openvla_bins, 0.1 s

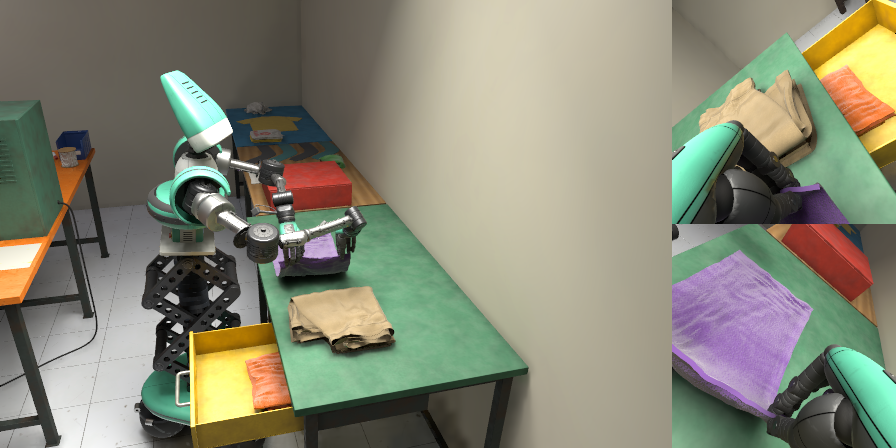R 20 110 1881, -3 89 46, -23 -45 86, 0, tips 15 38 125, 21 50 126, 8 51 126, -12 47 121, -27 49 110. L -167 132 1829, -1 90 43, -32 -41 85, 0, tips 16 -38 125, 21 -52 126, 4 -50 126, -13 -47 121, -27 -49 109. Base. Camera 1841, 1 -90 -43

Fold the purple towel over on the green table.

127 118 132 125 130 128 0 128 128 128 128 128 128 128 128 128 128 128 128 128 128 128 126 118 132 126 128 128 0 128 128 128 128 128 128 128 128 128 128 128 128 128 128 128 128 128 128
